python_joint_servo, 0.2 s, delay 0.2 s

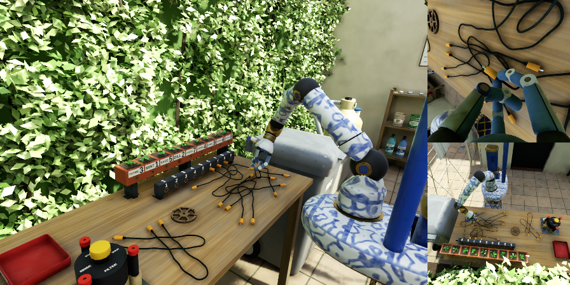R joints 6 46 -32 95 58 72 41, 533 -104 77, 13 53 -83, -23 -80 -55, 15, tips 0 29 102, 9 1 144, -9 2 144. Torso joints 485. Base. Camera -16 976 602, 56 -76 -32, -79 -61 4
arm.servo_j([0.102, 0.798, -0.561, 1.657, 1.016, 1.259, 0.710])
arm.gripper.move(0.015)
arm.move_thumb(0.000, 0.029, 0.102)
arm.move_index(0.009, 0.001, 0.144)
arm.move_middle(-0.009, 0.002, 0.144)
torso.move(0.485)
base.move(0.000, 0.000, 0.000)

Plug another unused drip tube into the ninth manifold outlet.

arm.servo_j([0.057, 0.765, -0.608, 1.765, 1.325, 0.967, 1.075])
arm.gripper.move(0.000)
arm.move_index(-0.004, 0.000, 0.137)
arm.move_middle(0.004, 0.001, 0.138)
